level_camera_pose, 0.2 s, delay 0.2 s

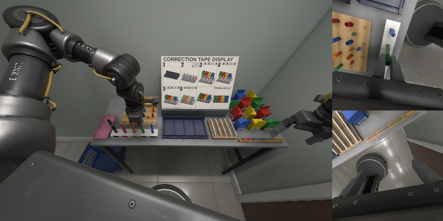R 478 386 198, 0 100 0, 96 0 -27, 110. L -128 464 317, 0 100 0, -1 0 -100, 12. Camera 597, 0 76 65, 100 0 0
R620597299500600500596500473110 L468616329500600500499500400012

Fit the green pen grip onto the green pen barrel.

L468621329500600500499500400000
